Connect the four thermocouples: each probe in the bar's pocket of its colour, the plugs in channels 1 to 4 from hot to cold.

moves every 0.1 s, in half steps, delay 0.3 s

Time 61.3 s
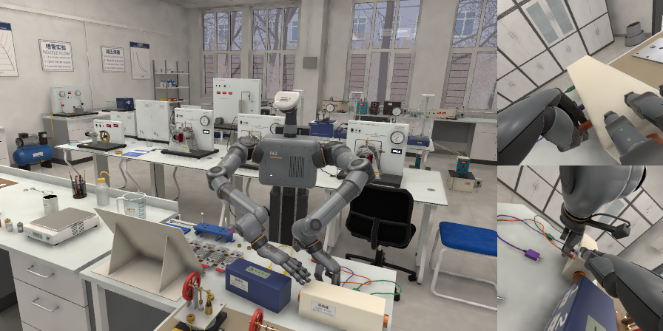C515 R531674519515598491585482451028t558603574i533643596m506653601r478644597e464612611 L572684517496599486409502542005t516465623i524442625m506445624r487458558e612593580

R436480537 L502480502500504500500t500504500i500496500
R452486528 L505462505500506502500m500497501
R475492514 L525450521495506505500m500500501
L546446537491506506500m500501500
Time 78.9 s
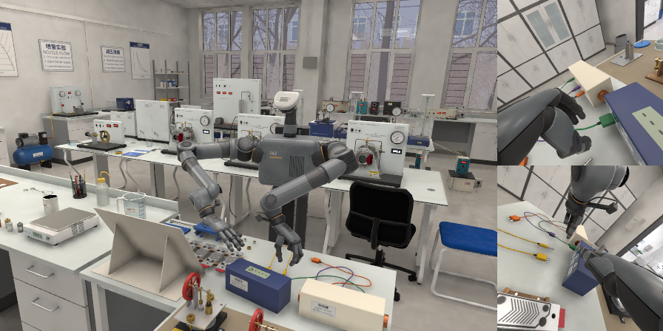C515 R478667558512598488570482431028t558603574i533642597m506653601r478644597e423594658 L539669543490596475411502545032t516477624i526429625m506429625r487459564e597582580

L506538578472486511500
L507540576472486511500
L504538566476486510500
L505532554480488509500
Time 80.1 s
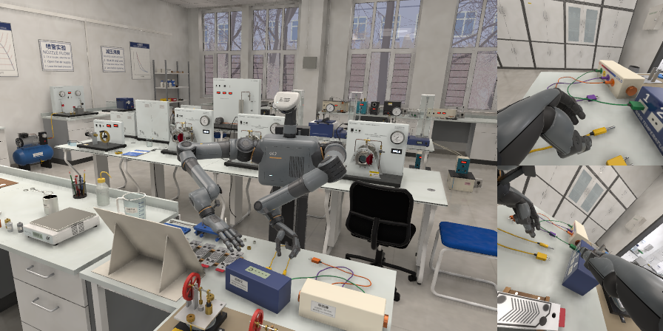C515 R478667558512598488570483431028t558603574i533642597m506653601r478644597e424594658 L541680571483577438404500527032t517477624i526429625m506429625r487459566e584591581

hold
R500498502
hold
hold
L500500498502500498500t500499500
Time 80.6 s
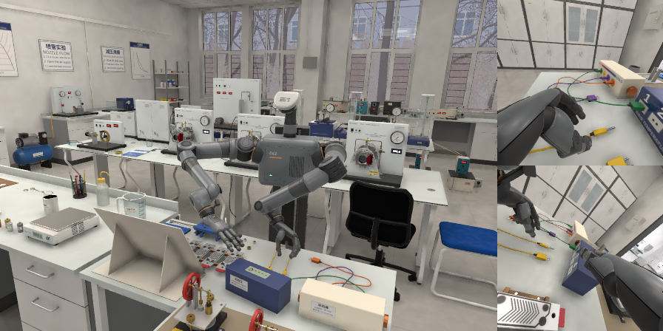C515 R478667558512598488570483431028t558603574i533642597m506653601r478644597e424594658 L541680571483577438404500527032t517477624i526429625m506429625r487459566e585591581

L498502489513502496500
L494506477528502493500t501488498i500505499m500505499r500500499
L494510466539502489500t500498500i500502500m500502500r500500501
L495512460545502488500t501492498i500504499m500504499r500501500
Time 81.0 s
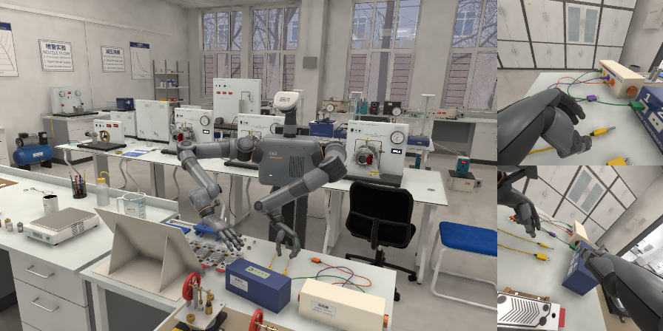C515 R478667559512598488570483431028t558603574i533642597m506653601r478644597e423593658 L541680570484580442404501528031t517477624i526429625m506429625r487459566e586591581

L493512458549504488500t502480493i499511497m500510496r500500498
L493514458547504488500t500499500i500501500m500501500r500500501
L495524460543504489500t500492498i500504499m500505499r500500499
L496532467536504490500t499514504i500494502m500495503r500500502
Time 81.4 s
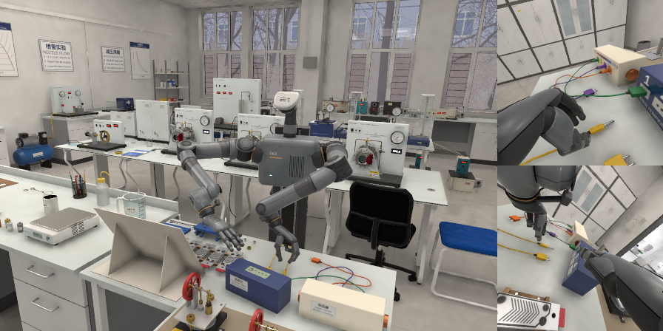C515 R478667559512598488570483431028t558603574i533642597m506653601r478644597e423593658 L540684563491595471404500529015t518466621i525435623m506435623r487460566e591590580

L497534483521502494500
L499532496r500500501
L500520500m500498500
hold
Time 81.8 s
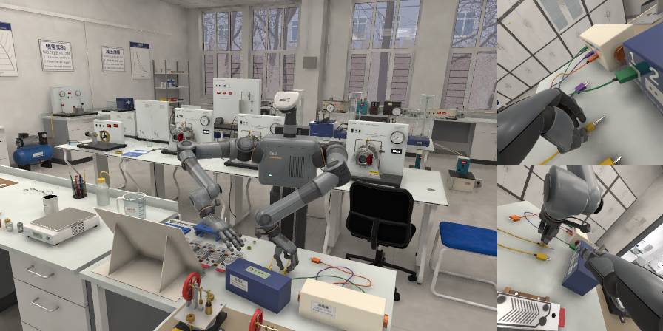C515 R478667558512598488570483431028t558603574i533642597m506653601r478644597e423593658 L539690557499600498405499530018t517469623i525434624m506435624r487460567e589597580

hold
R500502498 Lm500498501
L502504500500502500500t500497500i500502500m500501501
L504502503498504500500t500495500i500504500m500503501
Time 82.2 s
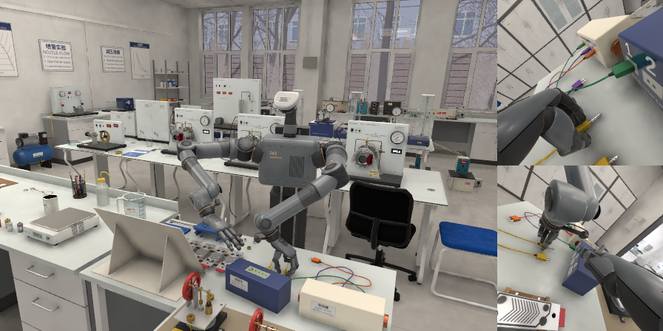C515 R478667559512598488570483431028t558603574i533642597m506653601r478644597e423593658 L539692557499600498405499530023t517473623i525433624m506434624r487460567e588598581

L505502505496504499500m500504500
Lt500496500i500504500m500504500
Lt500496500i500504500m500504500
Li500504500m500504500
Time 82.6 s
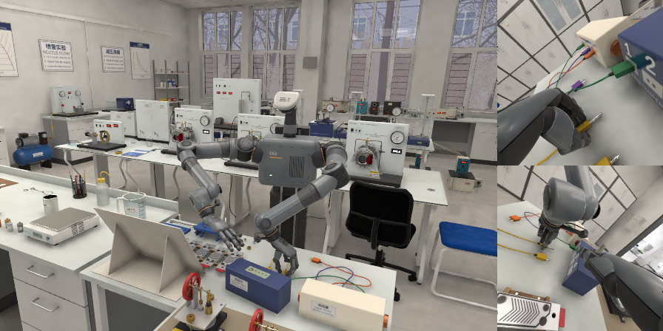C515 R478667559512598488570483431028t558603574i533642597m506653601r478644597e423594658 L539692557499600496405500532017t517470623i525436624m506437624r487460567e588597580

Lt499496500i500504500m500504500
L504502501t499500500i500501500m500499500
Lt500494498i500502499m500501499r500500499
Lt501488496i500504498m500504498r500500497
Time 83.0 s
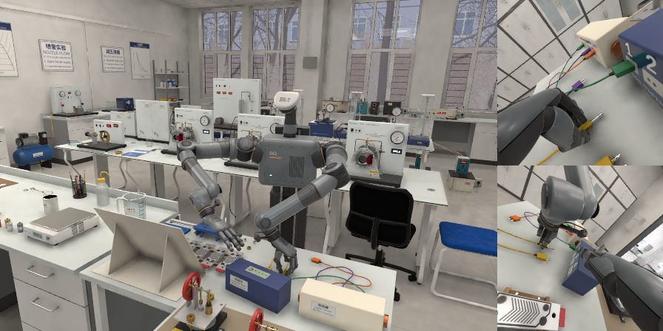C515 R478667559512598488570483431028t558603574i533642597m506653601r478644597e423593658 L539692558499600496405500532011t517468624i525440625m506441624r487460567e588597580

L502498500t501483494i499506497m500506497
L504474503t501485495i499507498r500500497
L503444507m500507498r500500497
L503418515500502500500t502487496r500500497
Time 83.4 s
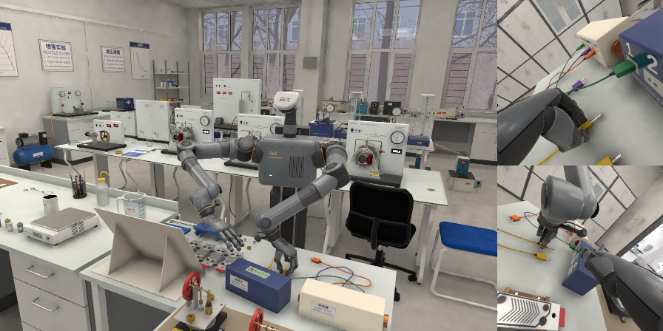C515 R478667559512598488570483431028t558603574i533642597m506653601r478644597e423594658 L540692558499600496405500532008t517466623i525440624m506441624r487460565e589597580

L506404521m500507497r500500497
L506398523500502500500r500500497
R504500499 L510398522
R520494481 L526404511500504498500r500499497
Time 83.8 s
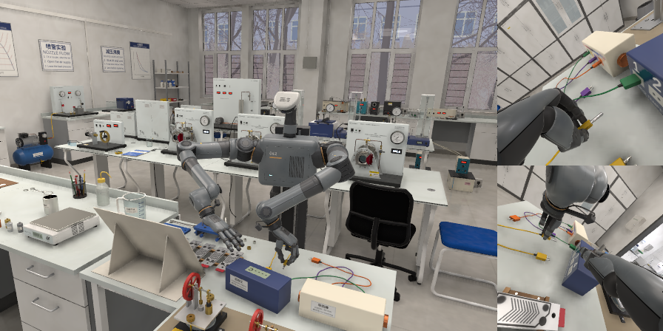C515 R478667559512598488570483431028t558603574i533642597m506653601r478644597e423593658 L541676560499600496406500533008t517465623i525440624m506441624r487460561e594587579

R539488462 L545416498
R563486446500498500500 L571450476502504500500
R576488437 L587482457502504500500r500499499
R585488434 L593500448500504500500
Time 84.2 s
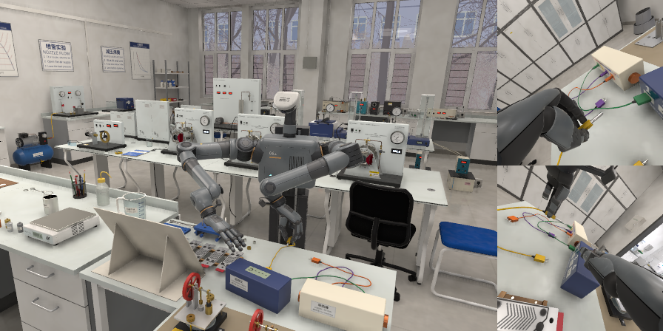C515 R482666555513598488570482431028t558603574i533642597m506653601r478644597e425595654 L546654563499600495407501536008t517465623i525440624m506442624r487459558e604574581

R587492436498498500500 L593508446500504498500
R586496442e548520423 L593508448500506498500
R587500447498498500500e551516430 L589510447500506500500
R590500449e557516433 L585520448498504500500
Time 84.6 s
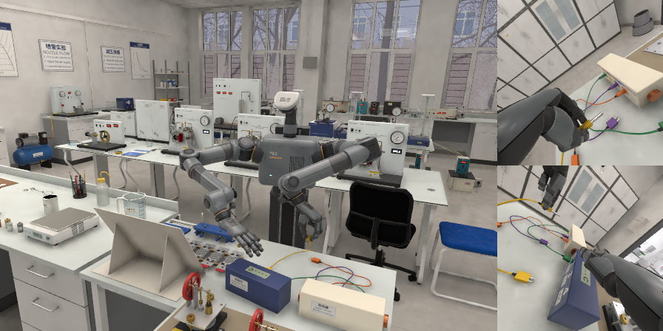C515 R501664541513598488571483432028t558603574i533642597m506653601r478644597e432601637 L566653552499600496408500539008t517465623i525440624m506442624r487458557e622571585

R594502454500498500500 L583532446498504500500
R593510456 L575550446
R595520460498498500500 L564564449500502500500
R590528465 L551572452498504500500
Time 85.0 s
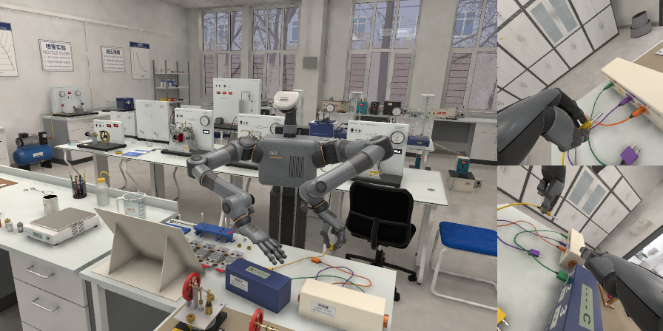C515 R521664529513598489572483433028t558603574i533642597m506653601r478644597e445605622 L585657541498600496409500542008t517465623i525440624m506442624r487458557e634571590

R585532471498498500500 L542572457
R571530478 L532562467
R552522483 L523546476500502500500
R526512490 L513524486
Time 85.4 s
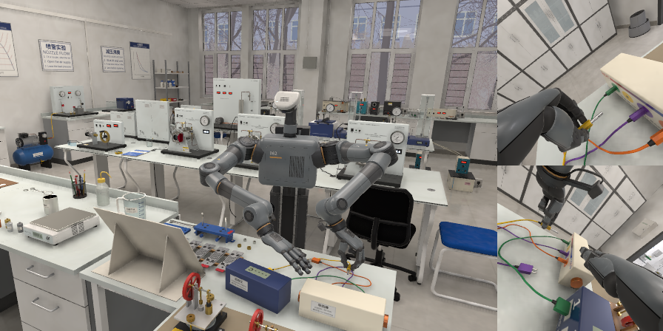C515 R541669522513599489573483434028t558603574i533642597m506653601r478644597e462610612 L598673530498600496410500544008t517465623i525440625m506442624r487458557e636579589

R507504497 L503508496
R500500502 L498500502498500500500
L498498502
L500498500
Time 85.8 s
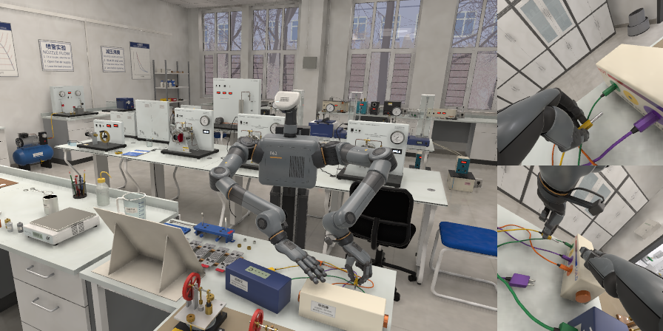C515 R548672519513598489573482434028t558603574i533642597m506653601r478644597e469613609 L601680526498600497411500545008t517465623i525440625m506442624r487458557e636582588

hold
L502500500
hold
R502500498 L497500493t502480493i499511496m500509496r500499500
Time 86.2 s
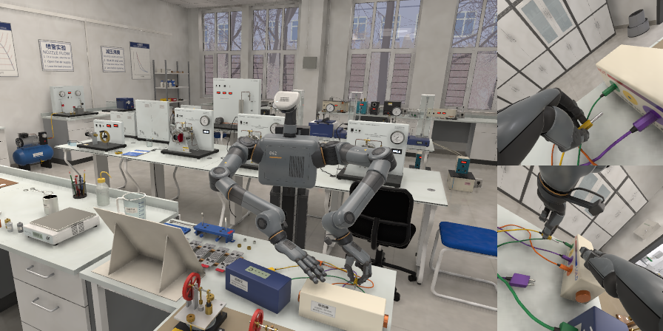C515 R548672519513598488573482434028t558603574i533642597m506653601r478644597e469613609 L601680526498600496411500545008t517465623i525440625m506442624r487458557e636582588

R507502495 L491504480500502500500t503478491i499513495m500511495
R512504492 L487508471502504500500t503477491m500512494
R512506488 L486510467502504498500i499514495
R515506486 L486510465500504498500
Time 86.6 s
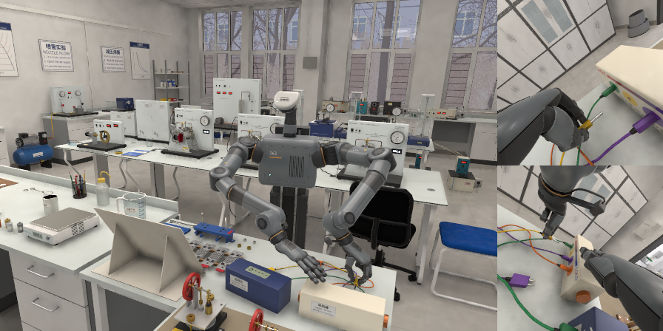C515 R549673519514598488573482434028t558603574i533642597m506653601r478644597e470613609 L600680524498600496411500546007t517465623i525441624m506442624r486457557e634583587

R517506485e528494489 L488510467500504500500
R517508485 L490506474
R517510487 L491502480
R514510488 L493500484
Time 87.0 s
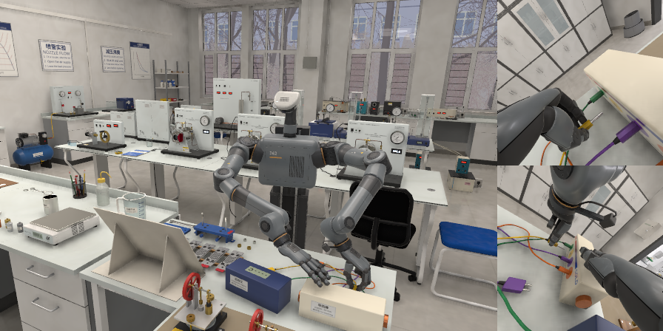C515 R552674516514598488573482434028t558603574i533642597m506653601r478644597e474613608 L598682518499600498412500548006t517465623i525441624m506443624r486457557e630586585

R512510490 L494498487
R508510491 L492498488
R505510493 L492498488
R505508495 L492500488
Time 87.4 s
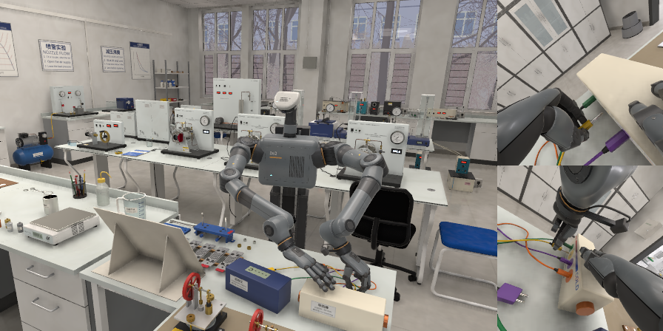C515 R555676513513598488573482434028t558603574i533642597m506653601r478644597e480613606 L596683514499600498412500548006t517465623i525441624m506443624r486457557e626588583

R505508497 L494500487
L494500487
R502502500 L494500487
L494498487
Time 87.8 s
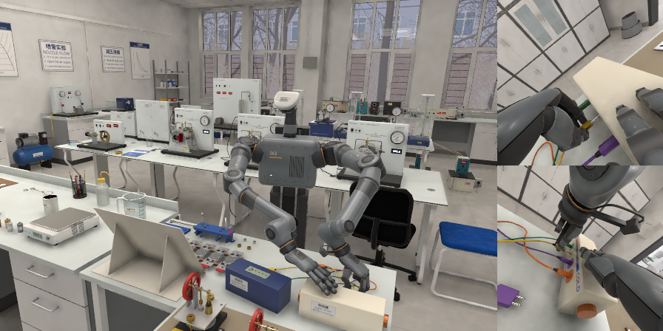C515 R557678512513598488573482434028t558603574i533642597m506653601r478644597e485614606 L594683510499600498412500548006t517465623i525442624m506443624r486457557e623590582

L493498484
Rm500499501 L494500487
hold
L495498493
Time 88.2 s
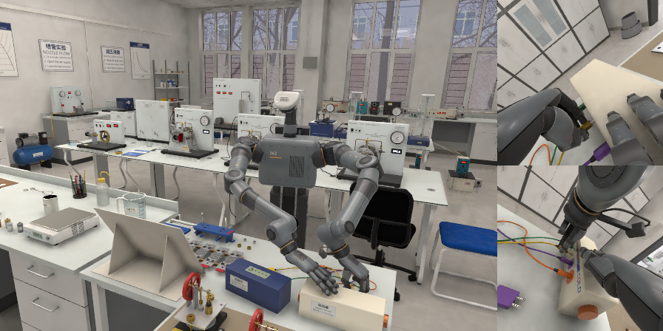C515 R557679512514598488573482434028t558603574i533642597m506653601r478644597e485615606 L593683508499600498412500548006t517465623i524442624m506443624r486457557e621591582

R498502498m500499501
hold
hold
Rm500499502
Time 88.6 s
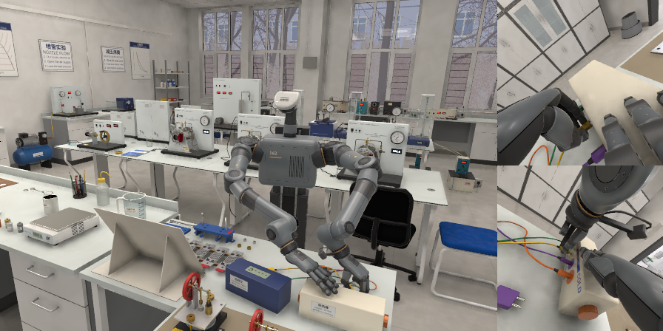C515 R557678512513598488573482434028t558603574i533642597m506653601r478644597e485615606 L593683508499600498412500548006t516465623i524442624m506443623r486457557e620591582

hold
R499504496
Rm500499501
Lt505476491m500510495
hold
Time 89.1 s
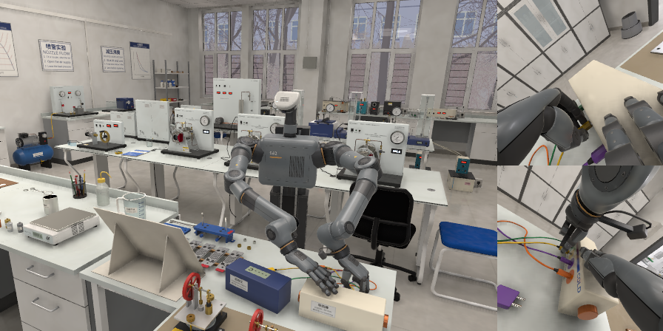C515 R557679512514598488573482435028t558603574i533642597m506653601r478644597e486615606 L593683508499600498412500548006t516465623i524442624m506443623r486457557e620591582

hold
R500506498 L498500498496500501500t503488496i499506498m500505498
R500508498 L500500500491498503500t500500499i500501500m500501500
R498510500 L504504511487496504500t500501500i500499500m500499500
R500510500m500498503 L510508522483494505500t500501500i500498500m500498500e527484509
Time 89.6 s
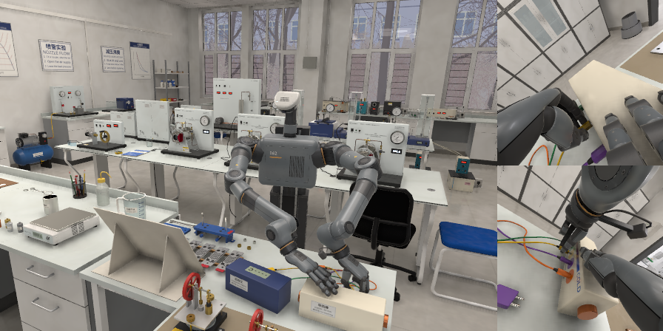C515 R557679512514598488573482435029t558603574i533642597m506654601r478644597e486615606 L593683508499600497412500548006t516465623i524442624m506443624r486457557e621591582

R500508500502500502500m500497504 L509508520489494504500t500501500i500498500m500497500e515486505
Rm500497503 Lt499502500i500498500
Rm500498503 L502504500i500498500
hold
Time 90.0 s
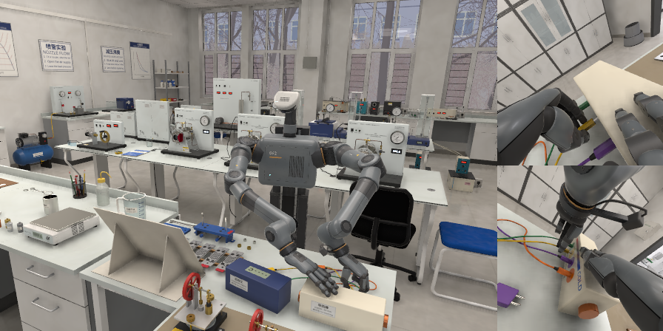C515 R557680512514598487574481435030t558603574i533643596m506655599r478645596e486615606 L594683511496599487411502545011t517468623i525439625m506441624r486457557e625588583

Rm500496505
Ri500499501m500497504
L501500496i500501500
Rm500497503 L503502496
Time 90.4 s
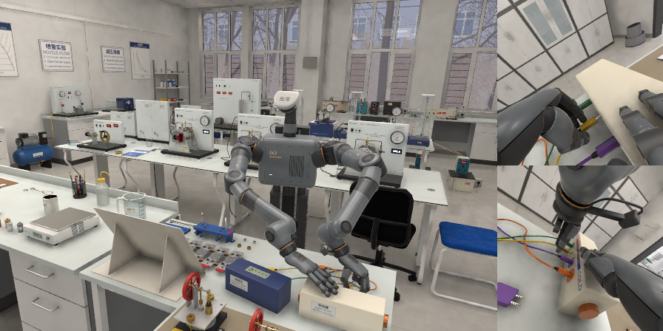C515 R557680511514598487574480435030t558603574i533643596m506655599r478645596e486615606 L594684511496599487410502544015t516469623i525437625m506439624r486457557e625588583

Ri500499501m500495505
Rm500494505r500499501
Rm500495505
Rm500496503 Lt501499499
R500514502i500501500m500495504 Lt501499500i499505500m500504501r500503510
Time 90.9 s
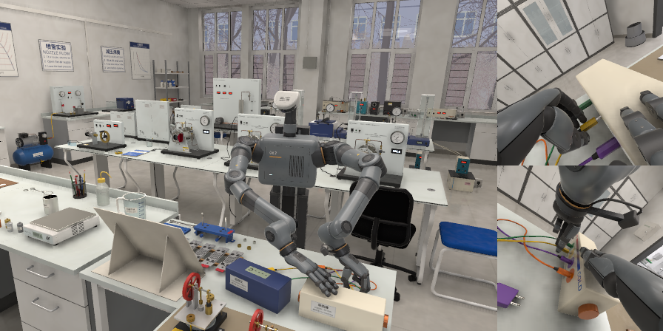C515 R557679511515598486573480435029t558603574i533643596m506654600r478645597e486615606 L595684511496599487410502544015t516470624i525438625m506439624r486457557e625588583

R495522503m500497501 L498500498
R493538505m500497502 Lt501501501i499506500m500504501
R493554507i500499501m500497501 Li500501500m500506500
R490562510m500496502 L497504493m500506500
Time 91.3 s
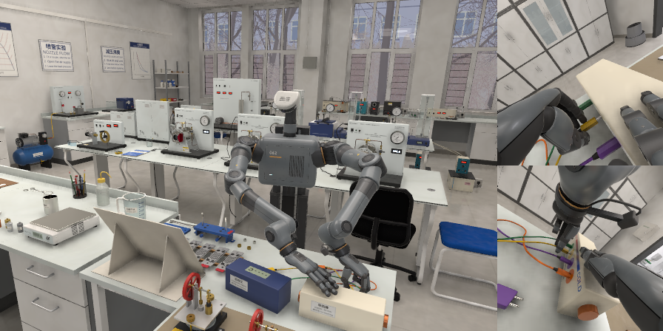C515 R557680511515598485573479435030t558603574i533643596m506654600r478644597e486616606 L595684511496599487410502544012t516470623i525441625m506442625r487460564e625588583

R490568510i499496505m500494506r500496505 L495506485500500500500t501485496i499508497m500506497r500500499
R492566513m500491511r501496506 L491506480t503473490i499515494m500509493r500500497
R493556515i499492510m500489514r501493510 L490504478500498500500t505462483i498522491m500515490
R495550515m500486518r501491513 L489502474i498521491r500500497
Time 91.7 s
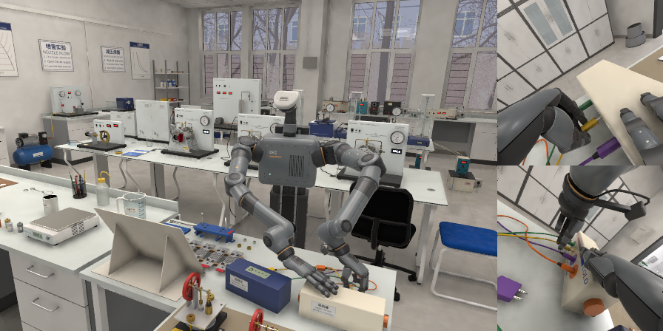C515 R556684512518597482573474436036t558603574i534650586m506661589r477651587e486619607 L594683511496599486410502544010t517471624i524442625m506447625r487460567e624589583

R495548517i499490514r501490515 L487502469t506465484r500500497
R494548519i498488516m500483521r501488516 L487504471i498521491m500516491r500500497
R496548520i498487518m500483522r502486518 L487504473t506464483r500500497
R496550520i498485519m500481524r502484520 L487504473
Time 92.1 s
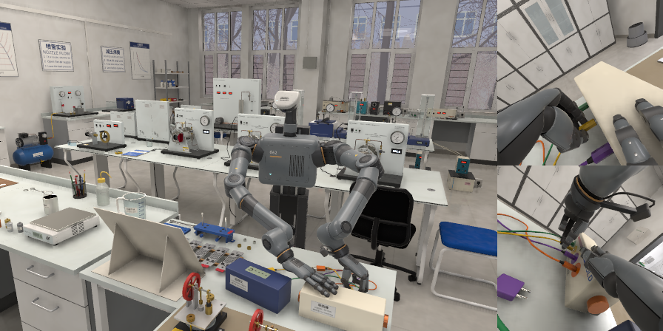C515 R557686512520596480571472436038t558603574i535652583m506663586r477654584e485621608 L593684508497599487410503543006t515467623i524443625m506447624r487460563e621590582

Ri498485519m500481524r502484520 Li498522491m500517491r500499497
R495542515i498484519m500480524r502482520
R495524507517494517500i498483520m500480524r502482521 L489504480498504502500
R496498499i498484518m500480523r502482520 L491504484t508462482i498522490m500517490r500499499
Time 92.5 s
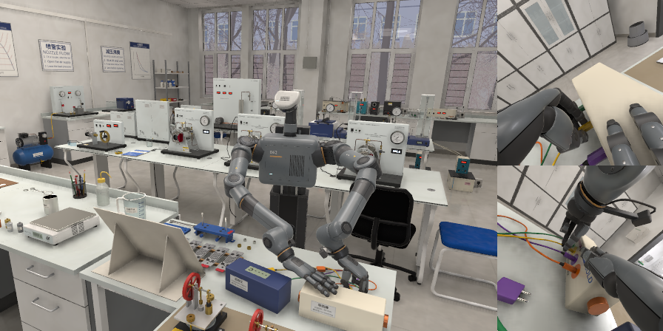C515 R557685513520596480570472434036t558603574i534650586m506661589r477652587e485621608 L593684507497599487409503542006t514468623i524444625m506447624r487460559e620591581

R497468495i498484516m500481520r502483517e503458482 L492504488
R495464495i498484515m500480518r502483515 L494504491
R497482495i499488510m500483513r502486510 Lr500499499
Ri500504497m500491507 L494504491
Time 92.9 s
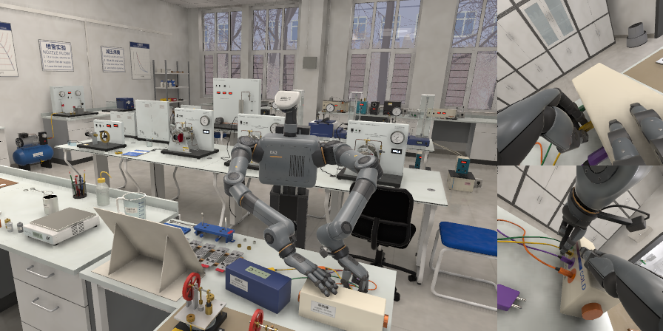C515 R557679512517597484572477434024t558603574i533637602m506649606r479638603e484616606 L593683507497599486410503543005t514468623i524444626m506448625r487458557e621591582

R498504498i501512489m500497502r500497502
R498508498i502513488m500500501r500501500
Ri501509492m500502499r500503498 L494506491
R500508498i501504496m500500499r500505497
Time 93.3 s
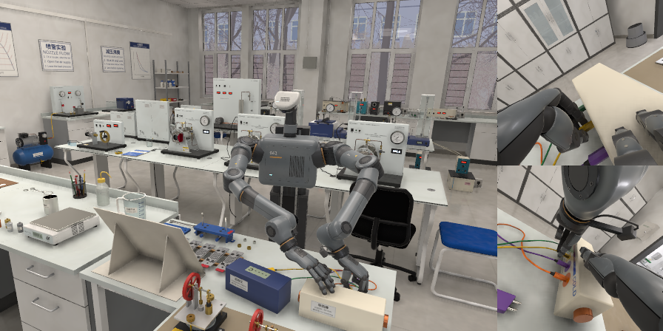C515 R557675512514598487573481435017t558603574i532634605m506640614r480627612e484613605 L593683507497599486410503543005t515468624i524444626m506448625r486457557e621590582

Rm500503497r499507495 L499504496500500500500
Rm500504497r499507495
Rm500505496r499508492 L497504495
Rm500503497r499507493
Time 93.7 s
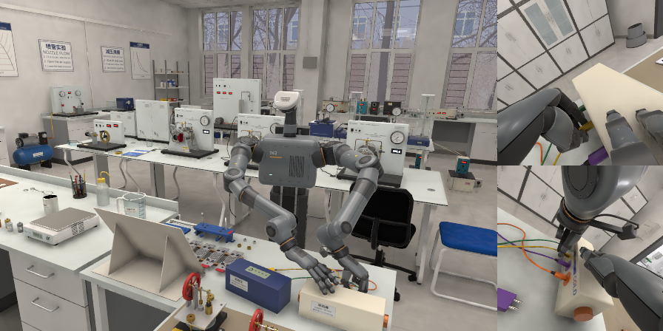C515 R557676512514598487573481434023t558603574i533642597m506642612r480631609e485613605 L593683507497599486410503543005t515468624i524444626m506448625r486457557e621590582

Rm500504496r499507493 L500502498500500500500 B500500500
Rm500505494
Rm500505495
Rm500503496r500500499 L498502498
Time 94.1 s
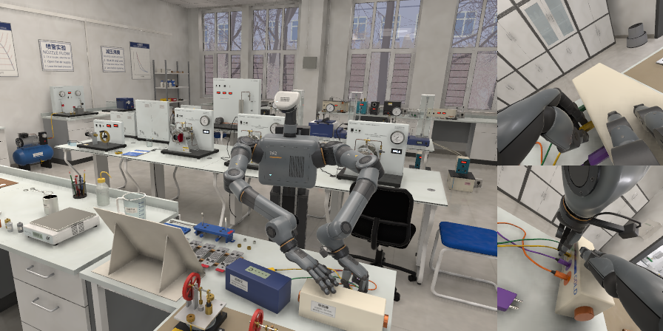C515 R557676512513598488573482434026t558603574i533642597m506648607r478642599e485613605 L593683507497599486410503543005t515468624i524444626m506448625r486457557e622590582

Rr500501499
Rr500500499 L500500500500500500500
hold
hold
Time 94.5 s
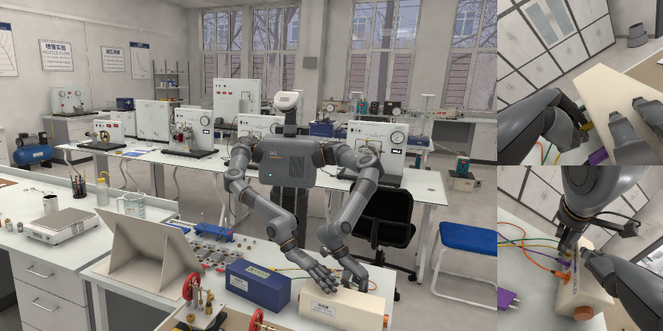C515 R557676511513598488573482434028t558603574i533642597m506652602r478644598e485613605 L593683507497599486410503543005t515468624i524444626m506448625r486457557e622590582

hold
R479498513500498500500 Lt506464484i498521491m500516491
R455496526 Lt504478492i499508496m500504496r500501503
R429496536 Lt502500499i501491499m500488500r500500506
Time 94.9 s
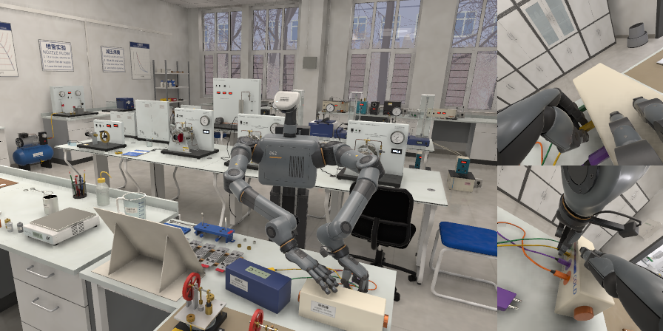C515 R557676511513598488573482434028t558603574i533642597m506653601r478644597e485613605 L593683507497599486410503542005t515468624i524444626m506448625r486457557e622590582

R415496542 Lt502511500i501485500m500484500r500502509
R410496547e403490540 L502500498t502513500i501485499m500481500r500502507
R412496549502498500500 L502496498t501513500i501488499r500501504
R412494547 L499480504500504502500t500505500i500495499m500494500r500500502
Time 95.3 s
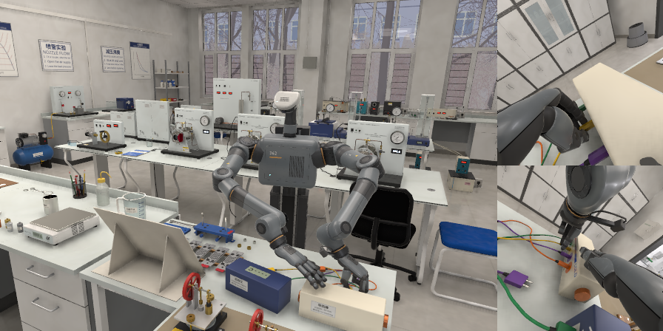C515 R545675517513598488574482435028t558603574i533642597m506653601r478644597e473613608 L593683508497599486410503543010t516468623i525440625m506442624r487458561e622590582

R410494547 L500458510500508502500t499500500m500497501
R410494549 L503448537495518505500
R410494549500498500500 L506448566490528510500m500501500
R412494549e443474557 L507462585487538514500
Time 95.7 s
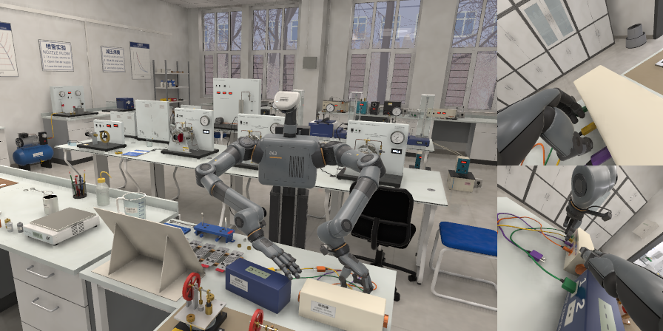C515 R526674527513598488574482435028t558603574i533642597m506653601r478644597e453611618 L593680508496599486410502544037t517481623i526427624m506427624r487460566e623588582

R412494549 L506478589485544516500
R410494547 L504490590485546518500
R411494545502498500500 L502494590485546518500
R410496547 L502502590489546518500
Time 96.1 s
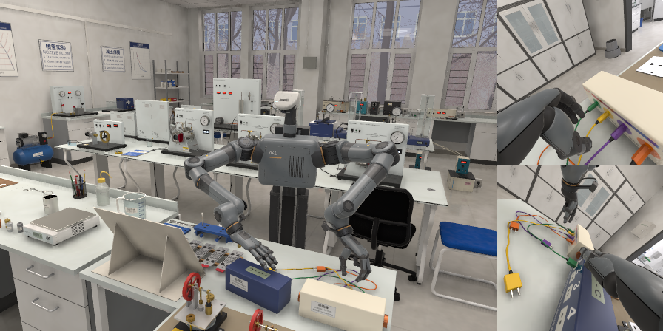C515 R506673538513598487575482436028t558603574i533642597m506653601r478644597e438607631 L594670522484597480423501564036t516479623i526427624m506427625r487459567e640577591

R410496547 L502514588490546521500
R415494546 L503526586492546521500
R422494541e481478549 L504532582494544521500
R449498525502498498500e491486525 L506526558497532516500
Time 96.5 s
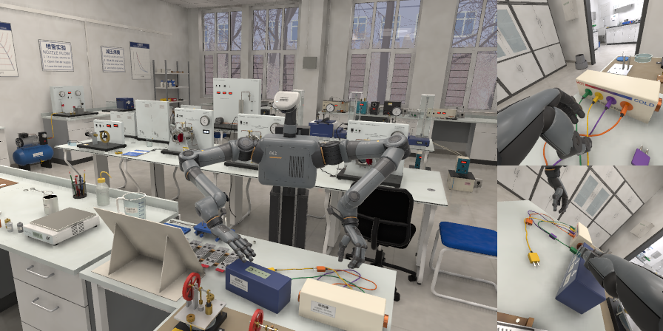C515 R483672550513598488575482437028t558603574i533642597m506653601r478644597e427602648 L594670544461590480454500589035t516479623i526427624m506428625r487459567e661574614

R478500510 L505514531499516508500
R489500502 L499512518501510506500e509508516
R489502504 L499512516501510504500e514516523
R489498506 L503508517499510504500e514518525
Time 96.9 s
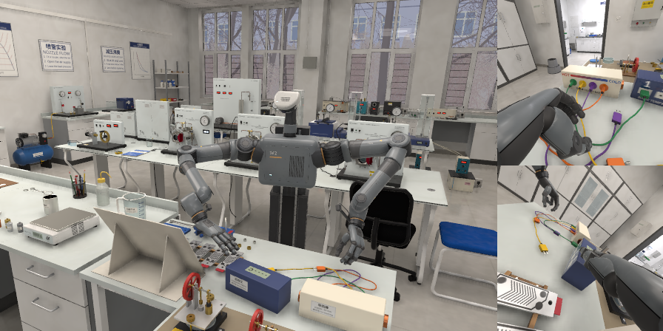C515 R472671556514598488576482437028t558603574i533642597m506653601r478644597e424598656 L594675557447584488477500597035t516479623i526427624m506428625r487459567e667574624

R489498506 L503506519497510506500e514514525
R489498506 L503508519497510506500e511514520
R489500506 L501508518499510504500e509514520
R491500504 L501510518499512504500e509516520
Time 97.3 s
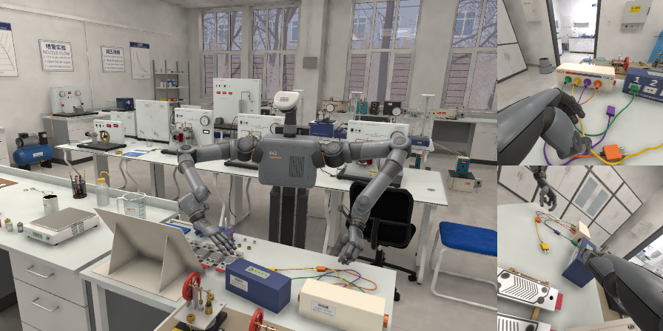C515 R469671557514598489576482437028t558603574i533642597m506653601r478644597e424598657 L594676560443582492484499599035t516479623i526427624m506428625r487459567e669577628

L500512522499512506500e510518522
L500510524499514508500e510518522
L502510525499514508500e508520522
L503510519499510506500
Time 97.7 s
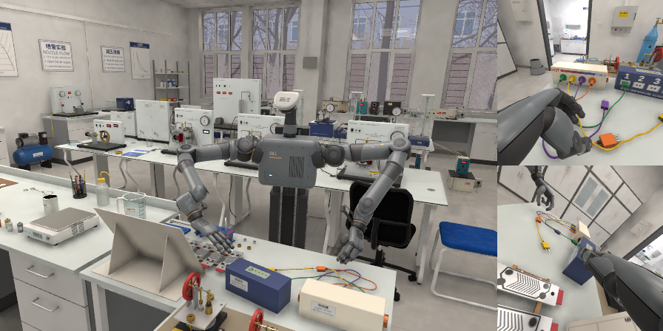C515 R467671558514598489576482437028t558603574i533642597m506653601r478644597e424598658 L594678565440580496492500600035t516479623i526427624m506428625r487459567e671580633

L502506511499506504500
hold
L500500502
hold
